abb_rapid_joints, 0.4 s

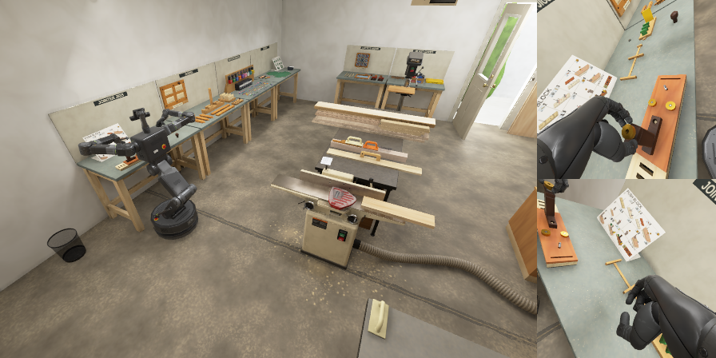R joints 69 105 -60 116 110 -59 -18, 340 -432 1066, 0 1 -100, 88 48 0, 6, tips 18 32 106, 18 62 108, 6 43 74, -10 40 66, -22 39 59. L joints 106 44 -103 130 71 -53 46, 368 54 1021, 0 0 -100, -67 74 0, 29, tips 15 -25 124, 24 -69 126, 6 -69 126, -10 -41 62, -22 -39 58. Torso joints 320. Base. Camera -1992 1375 2289, 37 -72 -59, -89 -45 -1
T_ROB_R: MoveAbsJ [68.9,104.9,-60.5,116.2,109.6,-59.0,-17.9], vmax, fine, tool0;
T_ROB_R: g_MoveTo 6.2;
T_ROB_R: Set_thumb [17.6,31.8,106.2];
T_ROB_R: Set_index [18.3,62.5,107.8];
T_ROB_R: Set_middle [6.4,43.3,74.1];
T_ROB_R: Set_ring [-9.7,40.3,66.0];
T_ROB_R: Set_little [-21.6,38.9,59.4];
T_ROB_L: MoveAbsJ [106.2,44.3,-102.9,129.7,70.7,-53.1,46.4], vmax, fine, tool0;
T_ROB_L: g_MoveTo 29.4;
T_ROB_L: Set_thumb [15.1,-24.6,124.4];
T_ROB_L: Set_index [23.6,-68.9,125.8];
T_ROB_L: Set_middle [6.4,-69.0,125.5];
T_ROB_L: Set_ring [-10.3,-40.9,62.3];
T_ROB_L: Set_little [-21.6,-39.4,57.9];
Set_torso [319.9];
Set_base [0.0,0.0,0.0];

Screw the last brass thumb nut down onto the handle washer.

T_ROB_R: MoveAbsJ [68.6,104.8,-61.1,116.2,109.4,-58.3,-18.1], vmax, fine, tool0;
T_ROB_R: g_MoveTo 6.1;
T_ROB_R: Set_thumb [17.6,30.9,106.3];
T_ROB_R: Set_index [18.3,62.4,107.8];
T_ROB_R: Set_middle [6.4,43.4,74.3];
T_ROB_R: Set_ring [-9.8,40.4,65.7];
T_ROB_R: Set_little [-21.5,39.0,59.5];
T_ROB_L: MoveAbsJ [105.4,29.7,-100.8,132.2,60.5,-86.9,104.3], vmax, fine, tool0;
T_ROB_L: g_MoveTo 29.5;
T_ROB_L: Set_thumb [15.0,-24.7,124.9];
T_ROB_L: Set_index [23.6,-67.9,125.8];
T_ROB_L: Set_middle [6.5,-69.0,125.5];
T_ROB_L: Set_ring [-10.3,-40.8,64.9];
T_ROB_L: Set_little [-21.2,-39.5,58.5];
Set_torso [323.4];
